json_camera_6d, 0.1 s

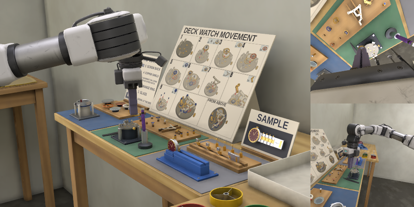R -60 17 1422, 5 97 25, 13 25 -96, 3. Base. Camera 1281, -5 -97 -25
{"arm": {"position": [-0.060, 0.017, 1.422], "rotation": [0.990, -0.083, 0.116, 0.133, 0.246, -0.960], "gripper": 0.003}, "base": [0.000, 0.000, 0.000]}

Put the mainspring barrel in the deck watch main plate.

{"arm": {"position": [-0.067, 0.026, 1.406], "rotation": [0.957, -0.112, 0.267, 0.286, 0.225, -0.931], "gripper": 0.000}, "base": [0.000, 0.000, 0.000]}
